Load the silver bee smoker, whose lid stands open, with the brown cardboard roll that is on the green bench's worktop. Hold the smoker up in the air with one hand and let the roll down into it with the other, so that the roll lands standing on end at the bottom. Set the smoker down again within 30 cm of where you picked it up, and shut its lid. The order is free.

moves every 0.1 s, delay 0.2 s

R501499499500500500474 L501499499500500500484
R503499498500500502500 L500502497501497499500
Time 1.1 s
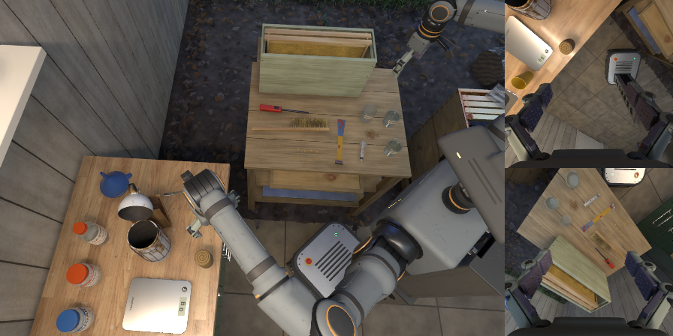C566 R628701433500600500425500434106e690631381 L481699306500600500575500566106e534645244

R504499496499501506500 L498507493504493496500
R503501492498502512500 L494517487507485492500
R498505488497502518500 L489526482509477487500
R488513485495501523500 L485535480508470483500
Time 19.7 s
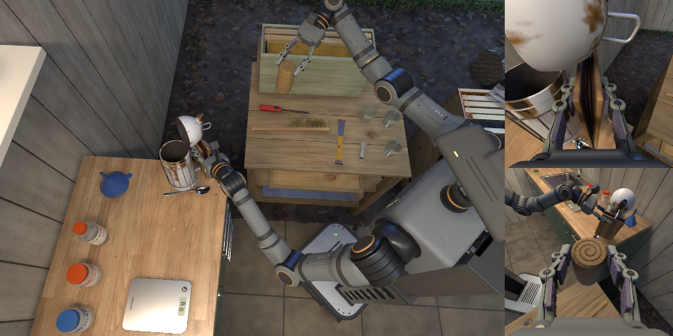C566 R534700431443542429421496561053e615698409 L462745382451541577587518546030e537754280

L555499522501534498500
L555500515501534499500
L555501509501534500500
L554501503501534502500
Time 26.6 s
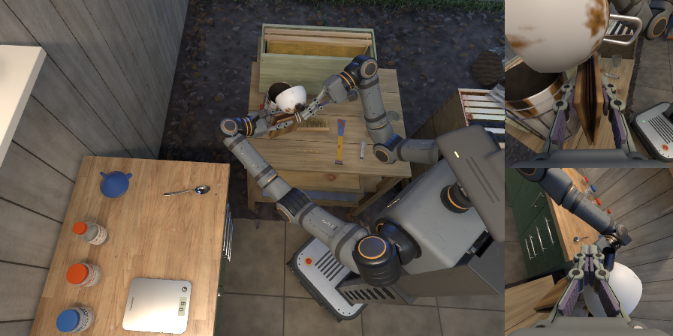C566 R547714396423535447442427536000e629752383 L533739407587529539535518408030e538735325

R486478543
R484484543
R485491540
R486497534
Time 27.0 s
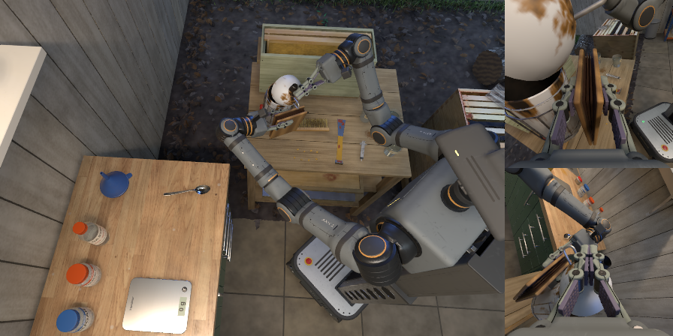C566 R541704411423534446442427536000e625741395 L534739408587529539536517408030e538735324

R489502528
R491505524
R492507521
R493508519
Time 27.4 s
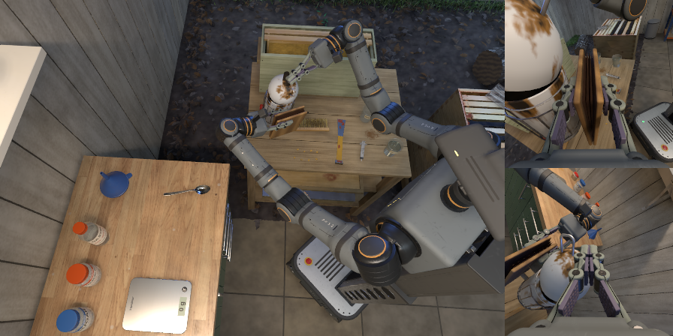C566 R536703423423534446443427536000e623732402 L534739407587529539535517408030e538735324

R493509518
R493511517
R494512515
R495511513
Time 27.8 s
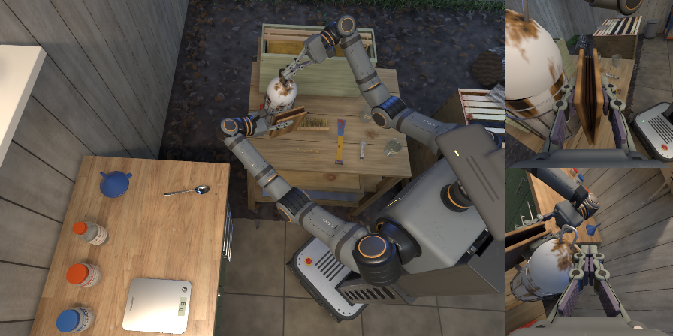C566 R533707431423533446443427537000e622727405 L534739407587529539535517408030e538735324

R498507508
hold
hold
hold
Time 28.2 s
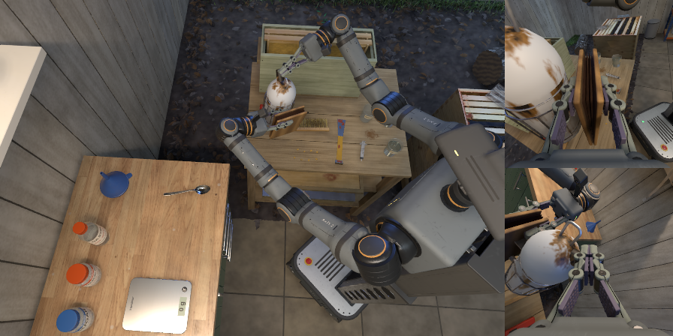C566 R531711435423533446443427537000e621723406 L534739408587529539535517408031e538735324

R505489496
R512480496500500500540 L500497498503499500500
R526472503500500500540 L495497497501496501500
R539471512500500500540 L488497496499491501500
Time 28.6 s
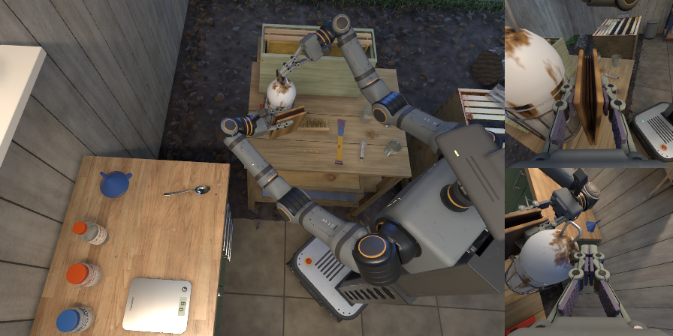C566 R531709435422533447443427537000e621723406 L534739408587529539535517408030e538735325

R541475516500500500540 L476497495497484503500
R534482514500500500540 L466499494495478503500
R520490507500499500538 L458499493494472503500
L454500491494469503500
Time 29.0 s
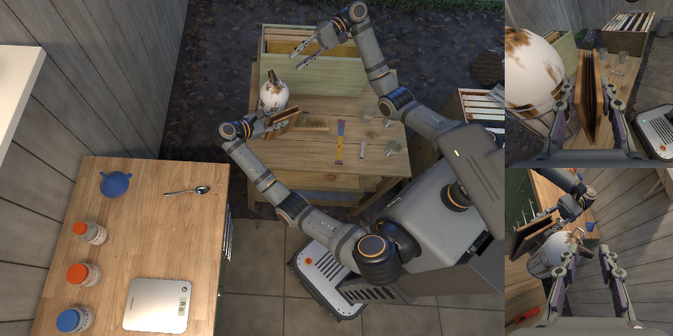C566 R543700440422534447443427537039e627722410 L528739407581533549547515413030e537737321

L453499489495468503500
L454498488495468503500
L455497487496467503500
L455496486497466503500
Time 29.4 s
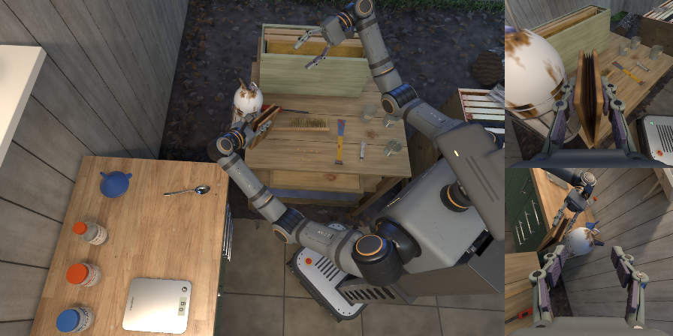C566 R546699441423534446443427537070e629720412 L511740404556541572576509436030e535744310

L454496483498466503500
L454496480498467503500
L453497477499467503500
L452498475499466504500
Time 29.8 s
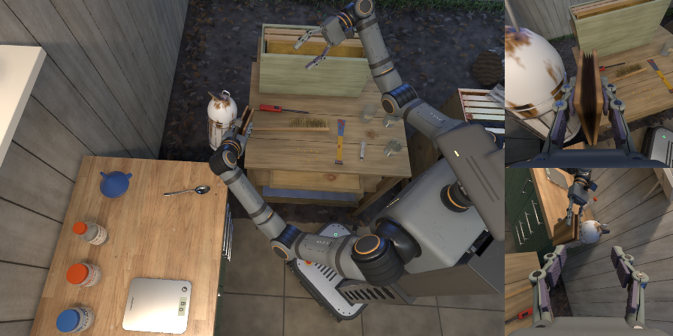C566 R546699441423534446443427537070e629720412 L495740400521547586596508472030e534748299

L452498471500466504500
L452498468500466504500
L451499465500466505500
L450500462500465505500
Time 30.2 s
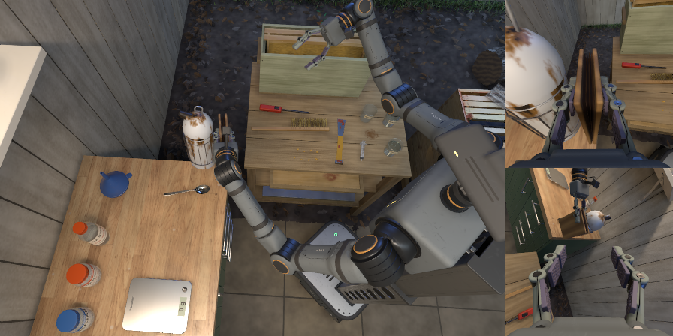C566 R546699441423534446443427537070e629720412 L477740391483549586599510513030e533751288

L450500459501465506500
L451501456501466506500
L452501453501466507500
L452502450501466507500
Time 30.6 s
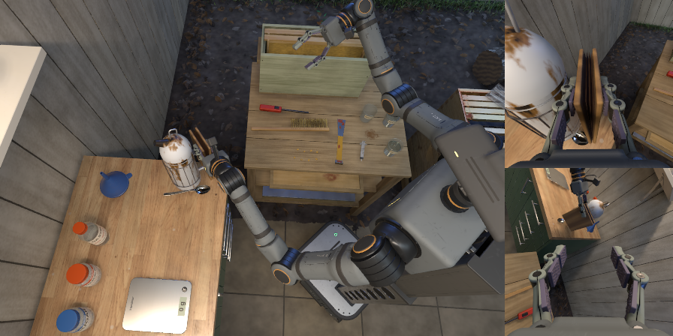C566 R546699441423534446443427537070e629720412 L459741378448547571584513553030e534752281

L454503447502465507500
L456504445502465508500
L459505443502465508500
L461506442503466508500
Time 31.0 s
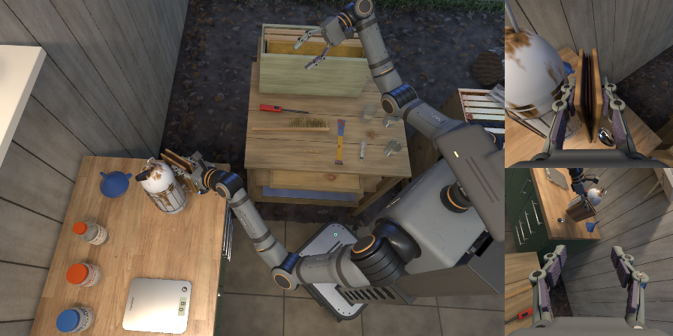C566 R546699441423534446443427537070e629720412 L442744361421542545554514583030e534752278

L463508440503466509500
L465509439503466509500
L469512443502469509500
L475514450502473508500
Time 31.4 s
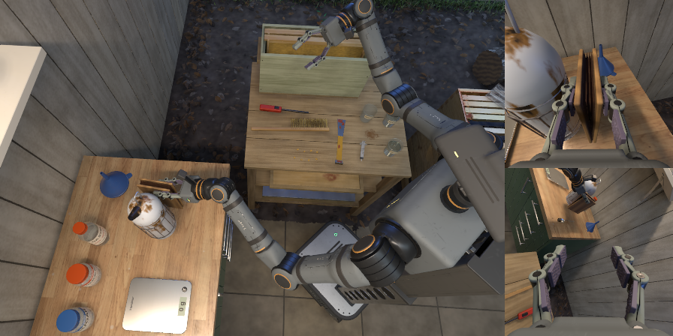C566 R546699441423534446443427537070e629720412 L427747341406534511515512598030e534752278

L485518466500482506500
L495521481499490504500
L501518492
L503512496
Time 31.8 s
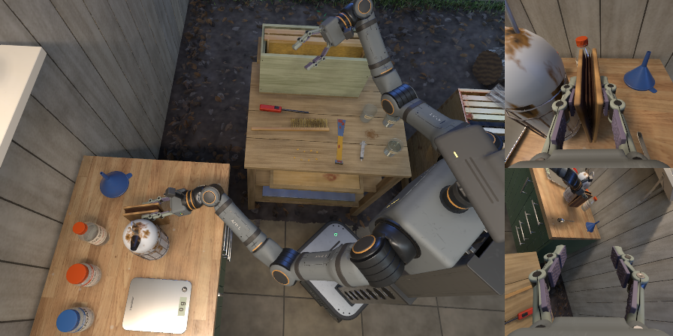C566 R546699441423534446443427537070e629720412 L418754326405527485486507599030e533751281

L503505498
hold
hold
hold
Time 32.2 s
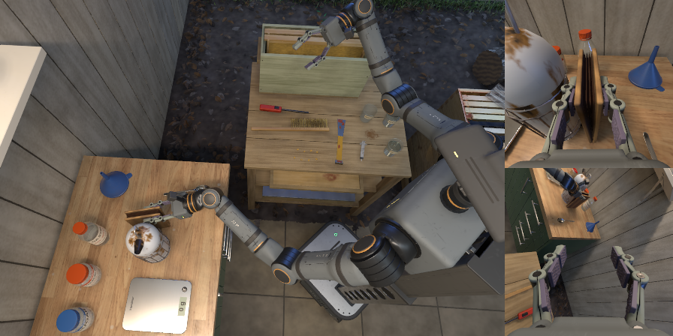C566 R546699441423534446443427537070e629720412 L418759325405526483484507598030e534752282

hold
hold
R503499500
R503499501
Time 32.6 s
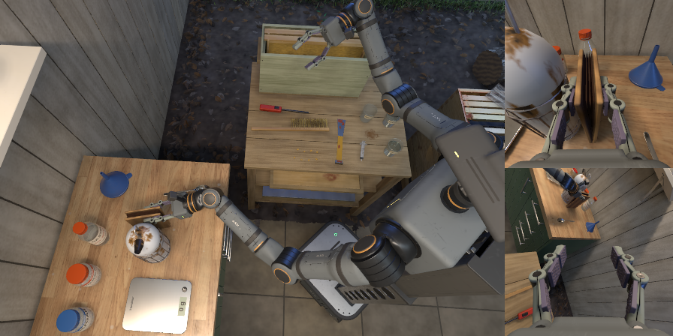C566 R546699441423534446443427537070e629720412 L418760325405526483484508598030e534752282

hold
hold
hold
L501498502498500501510
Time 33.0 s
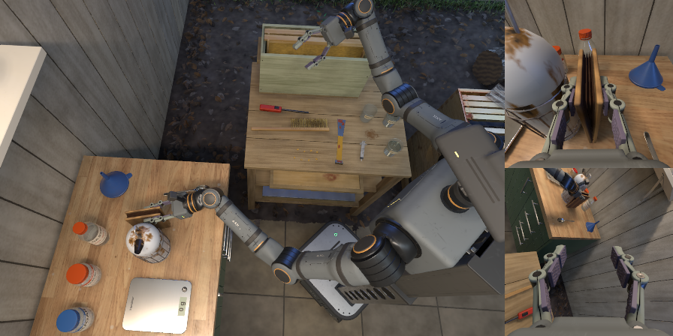C566 R546699441423534446443427537070e629720413 L418760325405526482484508598030e534752282

L500499505499500501517
L500500507
L500500509500500500507
L499498508
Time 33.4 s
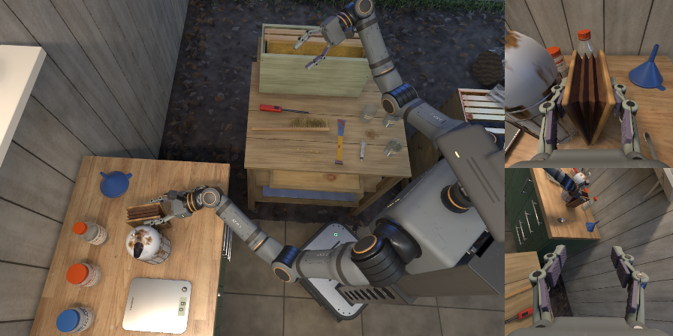C566 R546699441423534446443427537070e629720413 L417760326405525482484509598053e534752283

L499498507501499500509
L499497504
L500500501
hold
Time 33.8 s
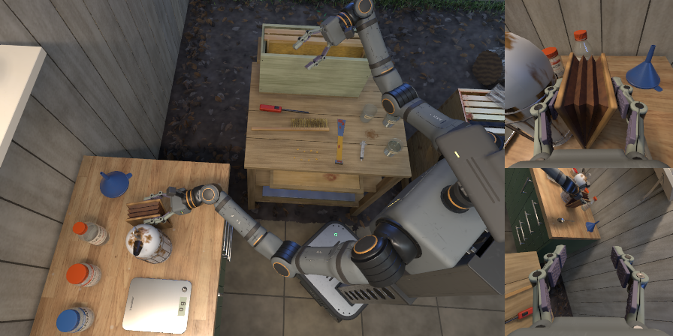C566 R546699441423534446443427537070e629720413 L416760329405525482484509598068e534751286

L502499499
L510496501
L520493503
L531490506
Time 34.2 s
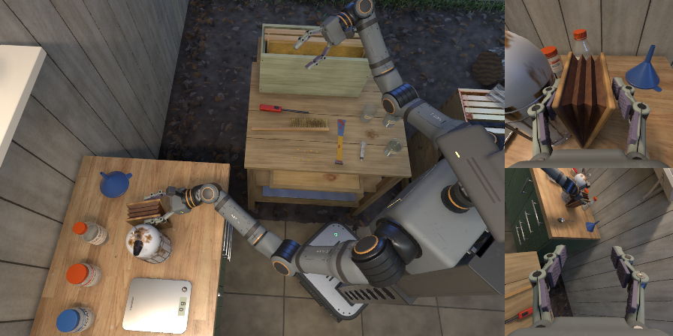C566 R546699442423534446443427537070e629720413 L416760329405525482483509598072e533751287

L539488507499500501508
L544486508
R502499500 L546485508
L549482509500500500500
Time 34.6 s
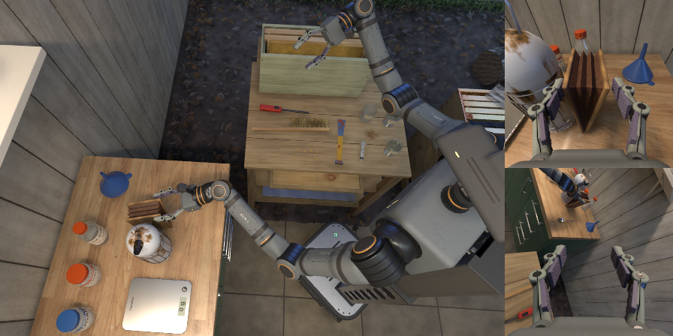C566 R546699441423534446443427537070e629720413 L427757331405525482484509598072e538755285

L552480509
L546480507
L536484505
L520490502
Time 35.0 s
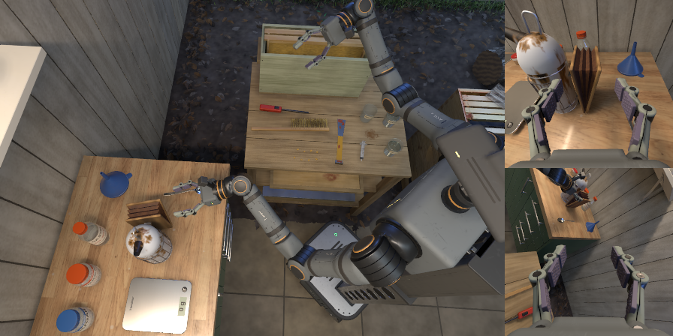C566 R546699442423534446443427537070e629720413 L444751335405525483485509598080e548760285

hold
L502499499
hold
hold
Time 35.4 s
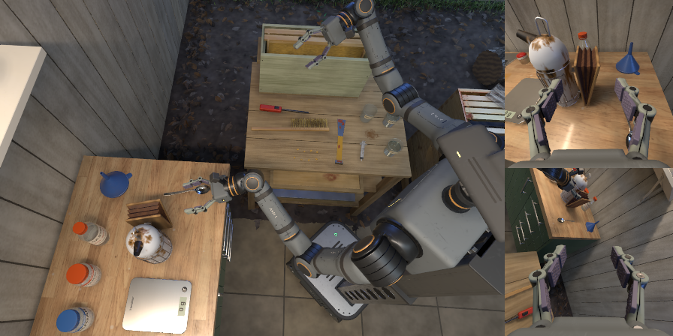C566 R547699442423534446443427537070e629720413 L451748336405525482484509598080e554763287

hold
hold
hold
hold
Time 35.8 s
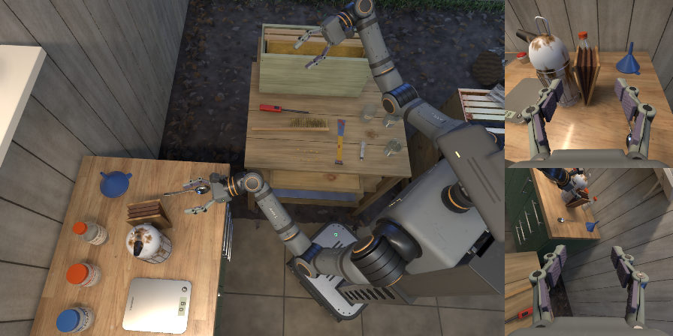C566 R546699442423534446443427537070e629720413 L451748336405525482484509598080e554763287

hold
hold
hold
hold
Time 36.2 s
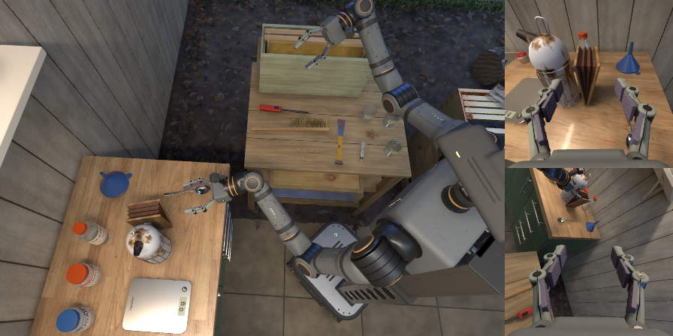C566 R546699442423534446443427537070e629720413 L451748336405525482484509598080e554763287

hold
hold
hold
hold
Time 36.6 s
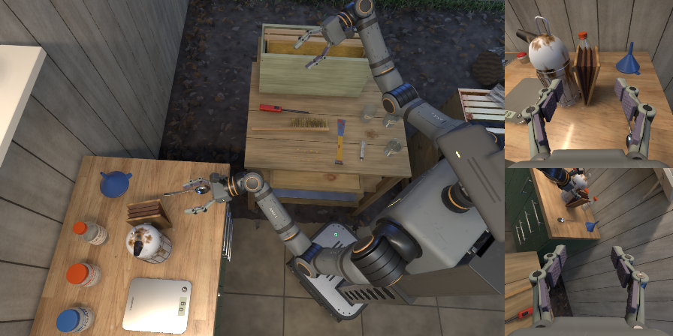C566 R546699442423534446443427537070e629720413 L451748336405525482484509598080e554763287

done
